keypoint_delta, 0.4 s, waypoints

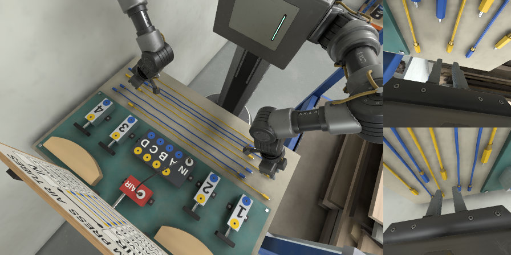R -206 710 552, -44 85 29, -55 0 -84, 24. L 369 710 144, 43 85 -31, 59 0 81, 24. Base. Camera 768, 6 91 42, 100 -7 0

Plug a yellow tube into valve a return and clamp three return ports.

R506526491503500500505501510 L492526502498500500504500507 B500500500
